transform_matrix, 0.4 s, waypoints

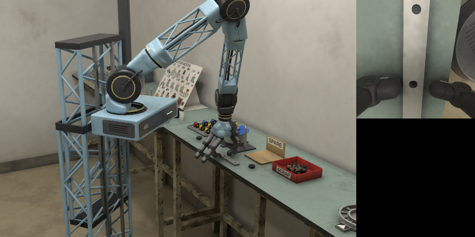R 347 362 11, 0 0 -100, -63 -78 0, 32, tips 0 -29 158, 30 125 157, 0 26 160, -30 124 157. Base. Camera 969 -1486 793, -40 87 -30, 91 42 -1
matrix: 0.780 -0.626 0.002 0.347 -0.626 -0.780 0.000 0.362 0.002 -0.001 -1.000 0.011; gripper: 0.032; thumb: 0.000 -0.029 0.158; index: 0.030 0.125 0.157; middle: 0.000 0.026 0.160; ring: -0.030 0.124 0.157
base: 0.000 0.000 0.000

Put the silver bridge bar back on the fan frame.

matrix: 0.780 -0.626 0.002 0.347 -0.626 -0.780 0.000 0.362 0.002 -0.001 -1.000 0.012; gripper: 0.019; thumb: 0.000 -0.023 0.158; middle: 0.000 0.018 0.160; ring: -0.030 0.125 0.157
